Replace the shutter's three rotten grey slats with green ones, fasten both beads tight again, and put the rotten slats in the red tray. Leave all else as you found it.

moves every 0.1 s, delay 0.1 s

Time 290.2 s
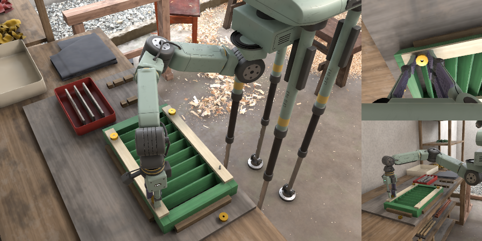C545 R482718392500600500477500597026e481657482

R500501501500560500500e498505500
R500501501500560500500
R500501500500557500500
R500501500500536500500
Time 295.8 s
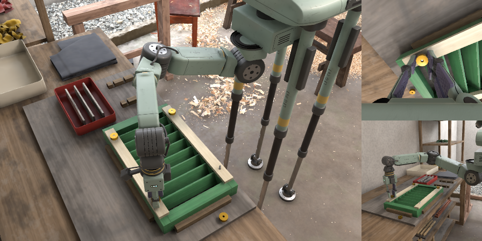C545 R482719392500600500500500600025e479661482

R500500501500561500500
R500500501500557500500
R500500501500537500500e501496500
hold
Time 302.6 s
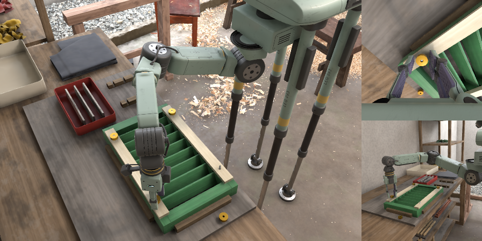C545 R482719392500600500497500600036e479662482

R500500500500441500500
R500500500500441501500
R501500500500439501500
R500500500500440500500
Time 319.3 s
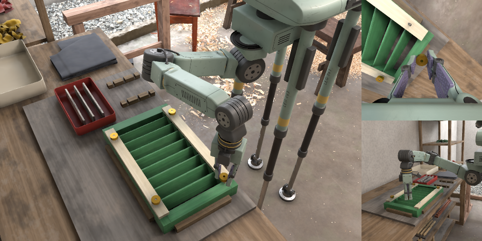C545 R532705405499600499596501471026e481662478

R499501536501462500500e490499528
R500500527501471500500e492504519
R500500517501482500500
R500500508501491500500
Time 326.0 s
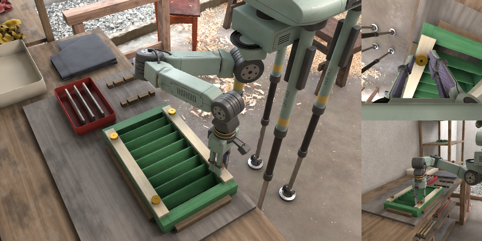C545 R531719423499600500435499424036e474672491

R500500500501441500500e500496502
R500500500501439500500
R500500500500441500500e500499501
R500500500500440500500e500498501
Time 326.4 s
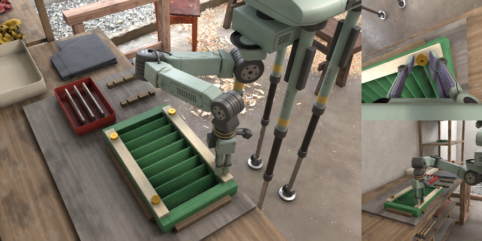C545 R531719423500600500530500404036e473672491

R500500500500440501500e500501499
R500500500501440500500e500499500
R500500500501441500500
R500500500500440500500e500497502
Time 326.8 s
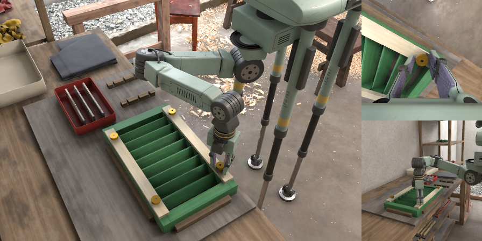C545 R531719423500600500593500462036e473671491

R500500499500443500465e501494501
R499500500500461501500
hold
R500500500500518500500
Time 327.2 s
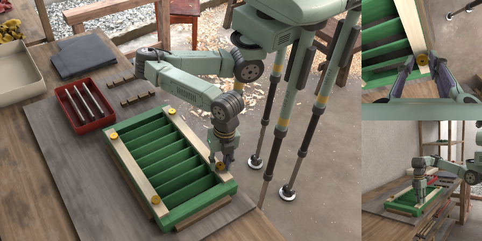C545 R531719423499600500596501529036e474671491

R500500500500545500500
R500500500500557500500
R500500500499561499500
R500500500499560499500
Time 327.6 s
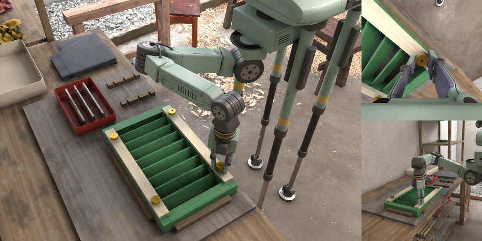C545 R531719423499600500594501465026e474666492

R499500500499560500500
R499499500500560500500e504484504
R499499500500561500500e502493502
R499499500499562500500e501498501
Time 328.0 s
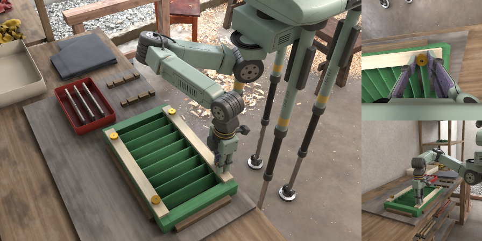C545 R531719423500600500531500405025e476659494

R500499500499560500500e500500501
R500499500499560500500e500500500
R499499500499561500500e500500500
R499499500499560500500e500500500
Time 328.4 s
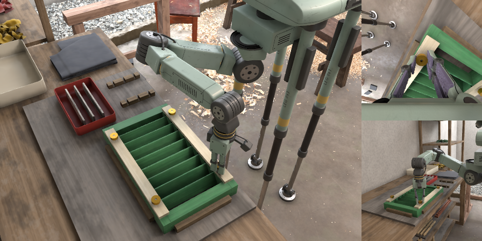C545 R531719423500600500444500417025e476658495

R499499499499560501500e500500500
R499499499499562501500e502495501
R499499499499561501500e500499500
R499499499499560501500e500497501
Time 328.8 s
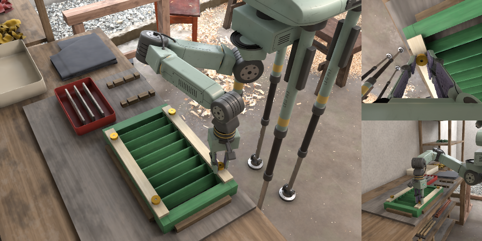C545 R531719423500600500402500481025e476658495

R499499499499560501500e500500500
R499499499499561501500e501497500
R499499499499560501500e499501500
R498499499499561501500e501496501
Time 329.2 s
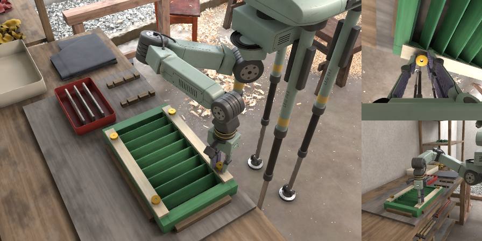C545 R532719423500600500432500573025e476658494

R498499500499560500500e500502500
R498499500499561500500
R499499500500557500500e505486503
R499499500500536501500
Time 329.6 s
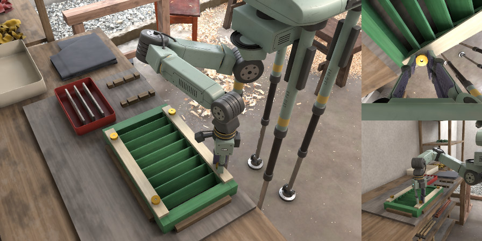C545 R532719423500600500514500599025e477657495

R498499500500513501500
hold
hold
R499499500500475501510
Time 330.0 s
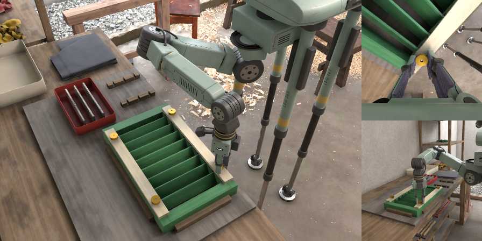C545 R532719423500600500534500594025e478654495

R499499500500451501500
R498499500500440500500e492524496
R499500501500439500500
R500501500500439500500
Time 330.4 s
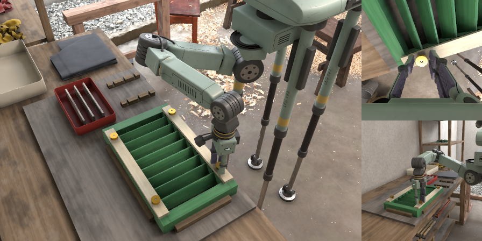C545 R531719423499600500468500595035e476660494

R501500500501439501500e496522492
R501500500501439501500
R500500500500441500500
R500500500500440500500e500502500
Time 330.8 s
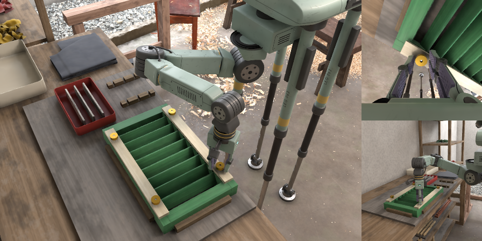C545 R531719423499600500406499535035e474669491

R500500500501440500500
R500500500501440501500e499506498
R500500500500440500500e501498500
R500500500500439500500
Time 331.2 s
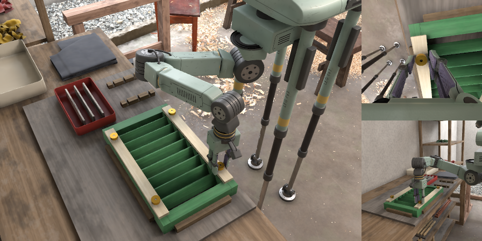C545 R531719423499600500414499449035e473672491

R500500500500440500500e501498500
R500500500501441500500e500497501
R500500500501441500500
R500500500500441500500e501498500
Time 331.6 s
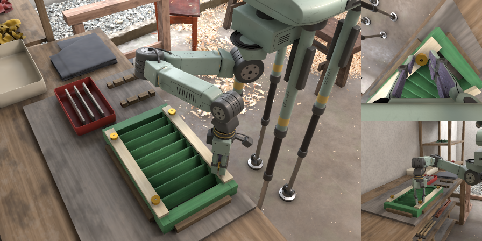C545 R531719423499600500486500401035e473671491

R500500500500441500500
R500499500500440501500e500499500
R500500500500441500500e501497500
R500500500501439500500
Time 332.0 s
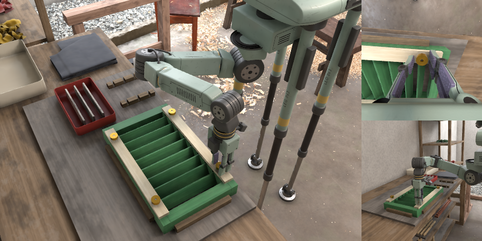C545 R531719423499600499567500426035e473672491

R500500500501439500500e501498499
R500500500500440500500e501498500
R500500500500443500465
R500500500500462500500
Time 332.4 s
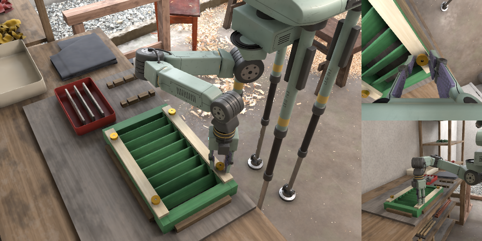C545 R531719423500600500600500496035e473671491

hold
R500500500500518500500
R500500500500546500500
R500500500500559500500
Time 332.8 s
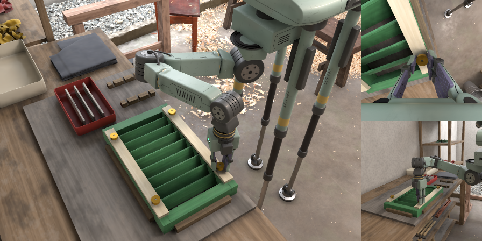C545 R531719423500600500598500519026e473673491

R500500500500561500500
R500500500499561500500
R500500500499561500500
R500500499500560500500e506475506
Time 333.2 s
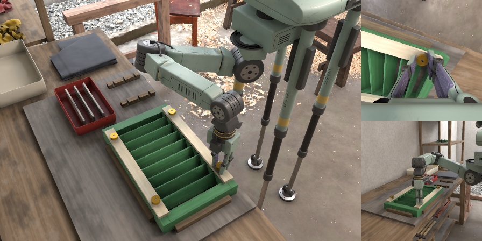C545 R531719423500600500577500436026e474665493

R499500499500562500500e506479504
R499500499499560500500e502494502
R499500499499561500500e500499501
R499500499499561500500e499502500
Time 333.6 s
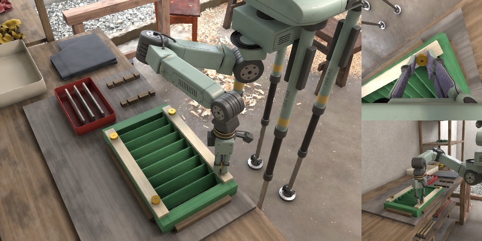C545 R531719423500600500486500401026e476658495

R499500499499560501500e499500501
R499500499499560501500e499502500
R499500500499560501500e500499501
R498500500499561501500e500501500
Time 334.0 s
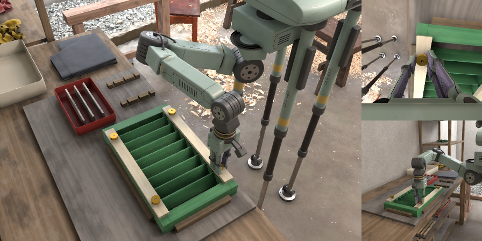C545 R532719423500600500414500449026e476658494

R498500500499560501500e500499501
R498500500499561501500e500501500
R498500500499560501500e502495501
R498500500500560501500e500499500
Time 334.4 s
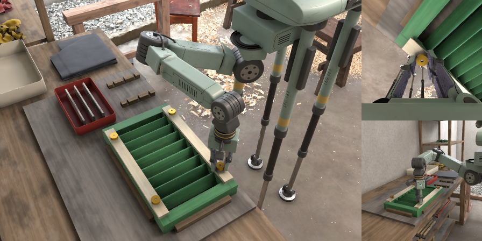C545 R532719423500600500407500536026e476658494

R499500501500560501500e501497500
R499500501500561500500e499502500
R499500501500561500500e500499501
R499500501500560500500e499503500
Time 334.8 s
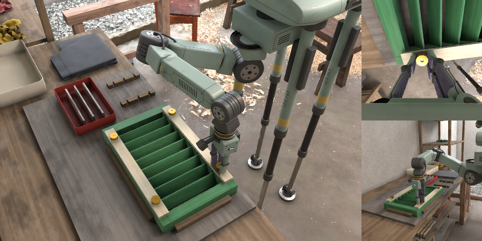C545 R531719423499600500470500595026e476658494

R499500501500557500500e500500501
R499500501500535500500
hold
R499500501500502501500
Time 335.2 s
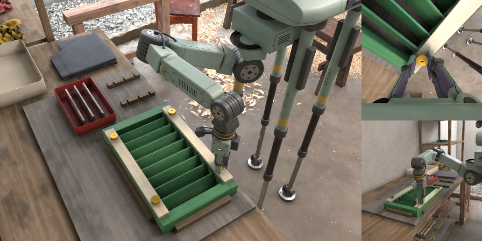C545 R531719423500600500534500594026e477657495

hold
hold
R500500501500475500510
R500500501500450500500
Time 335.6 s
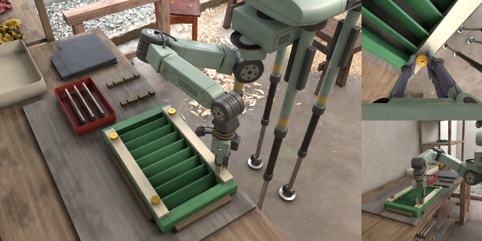C545 R531719423499600500531500595026e477657495

R500500500500440500500e494524494
R500500500500439501500
R500500500500441501500
R500500500501440500500
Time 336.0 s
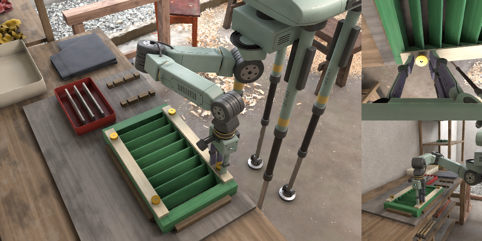C545 R531719423499600500448500585036e474665493

R500500500501440500500
R500500500500441500500e499504500
R500500500500441500500
R500500500500440501500e499505499
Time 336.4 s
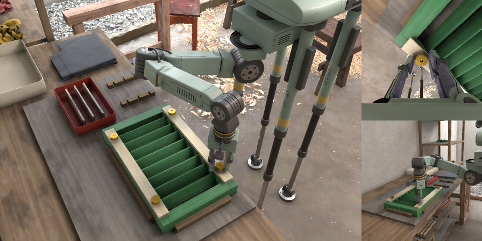C545 R531719423499600499401499512036e474671491

R500501500501441501500e500498500
R500500500501441500500
R500499500501441500500e500498501
R500500500500441500500e500497502
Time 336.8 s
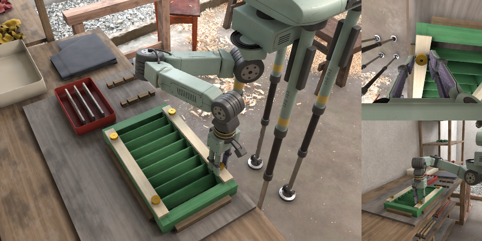C545 R531719423499600500428499430036e473672491

R500500500500441500500
R500500500500441500500e501498500
R500501500501441500500
R500500500501439501500e500496501
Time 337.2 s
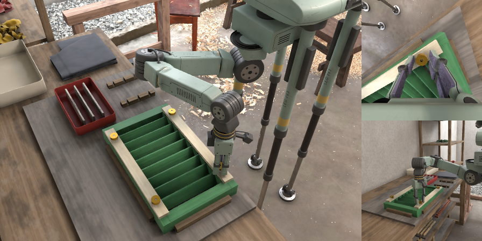C545 R531719423499600499508499400036e473672491

R500500500500441500500e501496501
R500500500500441500500
R500500500501440500500e500499500
R500500500501441500500
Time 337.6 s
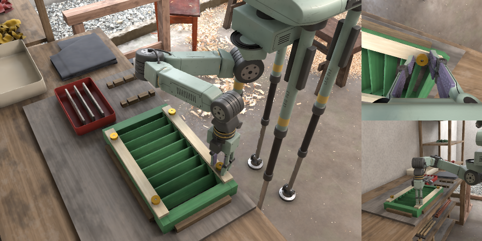C545 R531719423500600499582500443036e473672491

R500499500500440500500e500507497
R500500500500443500465
R500501500500460501500
hold
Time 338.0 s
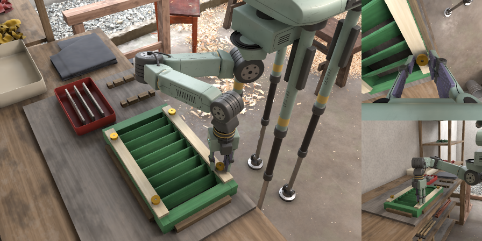C545 R531719423500600500597500523032e473674490

R500500500500518500500
R499500500500546500500
R499499500500558500500
R499499499499560500500
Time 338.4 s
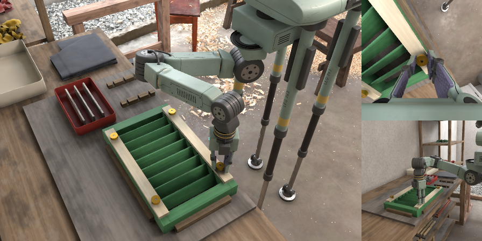C545 R531719423499600500599501488026e473673491

R499499499499562500500
R499499499499563500500
R499499500499561500500
R499499500499562500500
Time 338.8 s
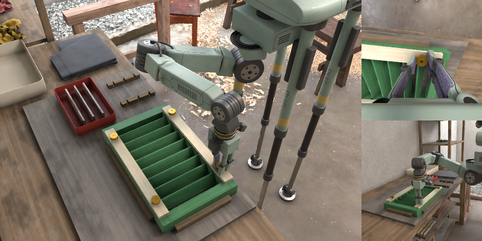C545 R531719423500600500561500421025e475665493

R499499500499561500500
R499499500499562500500e502493503
R498499500499562501500e500498502
R498499500499560501500e499502500
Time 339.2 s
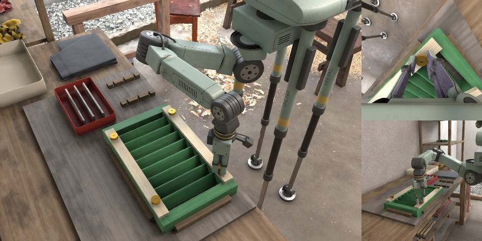C545 R532719423500600500465500406025e476658494

R498499500499561501500e500498501
R499499500499561501500e499501501
R499499501499561501500e501497502
R499499501499562501500e500501500
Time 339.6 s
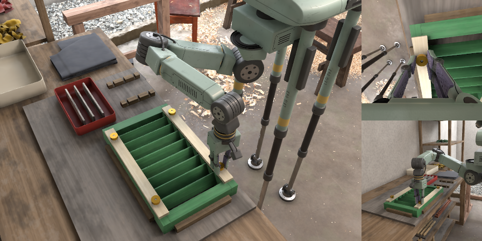C545 R531719423500600500405500469025e476659494

R499499501499560501500
R499499501499561501500e500498501
R499499501500562501500e501497500
R499499501500562500500e499502500
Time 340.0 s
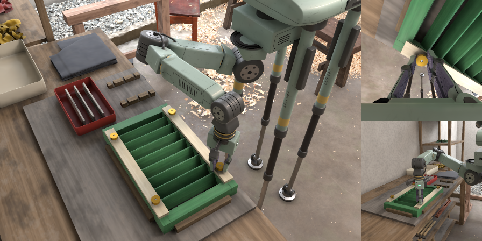C545 R531719423499600500416500555025e476658495

R499499501500561500500e501498500
R500499501500561500500e499503499
R500499501500562500500e501498500
R500499500499556500500
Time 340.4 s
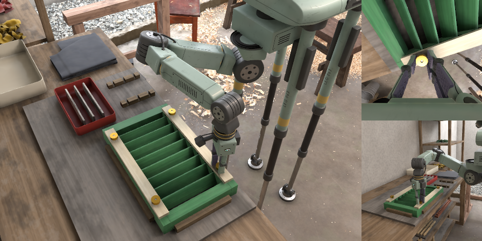C545 R531719423499600500492500600025e476658494

R500499500499535500500
R500499500500514500500
hold
hold
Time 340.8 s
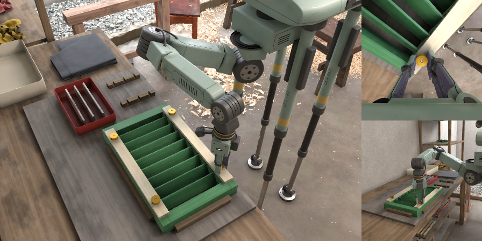C545 R531719423499600500534500594025e478654495

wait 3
R500498500
hold
hold
R500498500500475500510
R500498500500451500500e493521496
R500498500500441500500
R500498501500439500500
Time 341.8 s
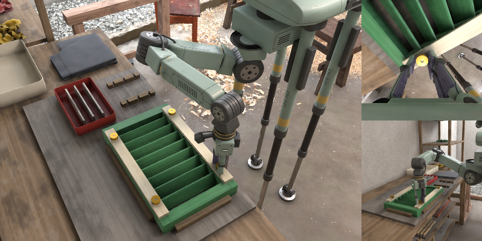C545 R531719423499600500501500600030e476659494

R500500500501440500500
R500501500501441501500e496521493
R500501500500440501500
R500501500500440500500
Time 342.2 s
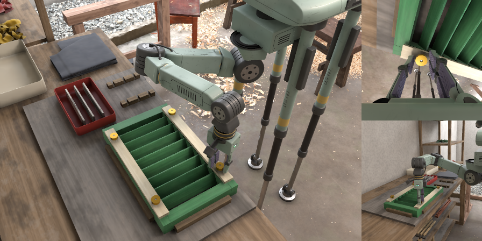C545 R531719423499600500416499554036e474668492

R500500500501440500500e499503500
R500500500501440500500
R500500500500441500500e501500499
R500500500500440500500e501496501
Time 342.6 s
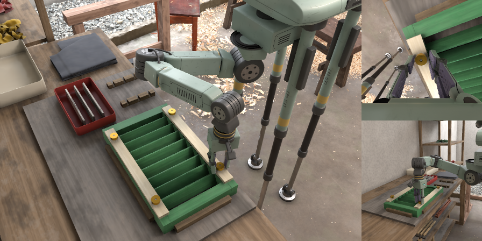C545 R531719423499600500402499479036e473672491

R500500500500440501500
R500500500500441500500e500498502
R500500500501441500500
R500499500501440501500e499503499
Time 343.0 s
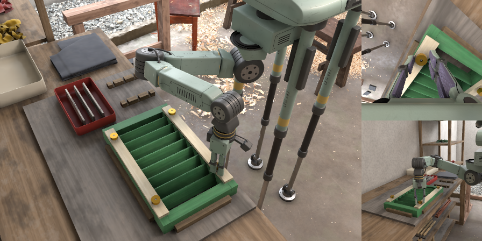C545 R531719423499600499465499406036e473671491

R501500500500441500500e501497500
R500500500501440500500
R500500500501441500500e500497501
R500501500500440500500e501496501
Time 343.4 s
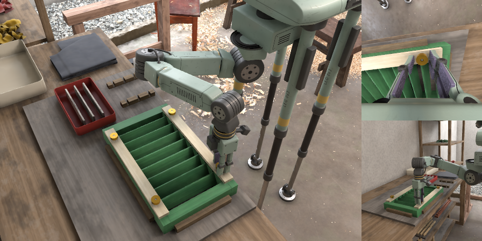C545 R531719423499600500540500408036e473672491

R500500500500441500500
R500499500501441500500e500499500
R500500500501441500500
R500500500500443501465
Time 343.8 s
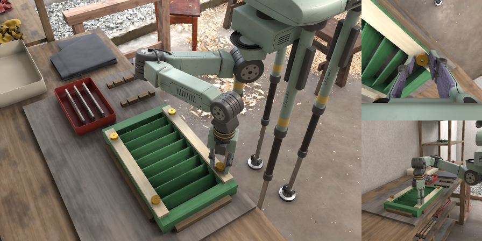C545 R531719423500600500596500473036e473672491

R500500500500460500500
hold
R500500500500518500500
R500500500499546500500
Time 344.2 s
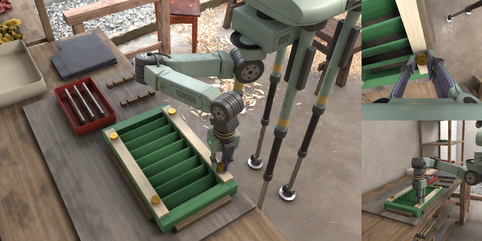C545 R531719423500600500596500526026e473675490

R500500500499558500500e503478506
R500500500500560500500
R500500499500561500500
R500500499499561500500
